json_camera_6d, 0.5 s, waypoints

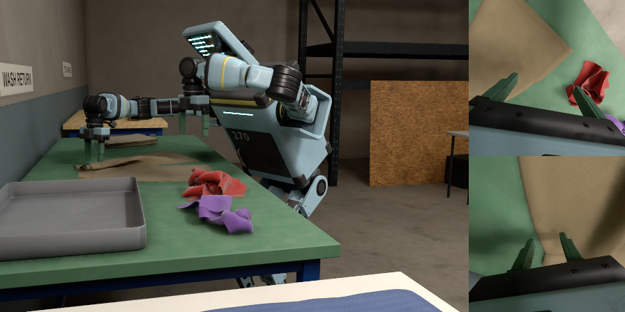R -545 8 1790, -5 99 9, 91 8 -42, 50. L -135 -80 1524, -1 99 17, 68 13 -72, 110. Base. Camera 339, 1 -99 -17
{"right": {"position": [-0.545, 0.008, 1.790], "rotation": [0.423, -0.064, 0.904, 0.905, 0.081, -0.417], "gripper": 0.050}, "left": {"position": [-0.135, -0.080, 1.524], "rotation": [0.735, -0.107, 0.669, 0.678, 0.128, -0.724], "gripper": 0.110}, "base": [0.000, 0.000, 0.000]}

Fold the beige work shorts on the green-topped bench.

{"right": {"position": [-0.545, 0.022, 1.792], "rotation": [0.423, -0.063, 0.904, 0.905, 0.081, -0.418], "gripper": 0.050}, "left": {"position": [-0.136, -0.080, 1.524], "rotation": [0.735, -0.107, 0.669, 0.678, 0.128, -0.724], "gripper": 0.110}, "base": [0.000, 0.000, 0.000]}
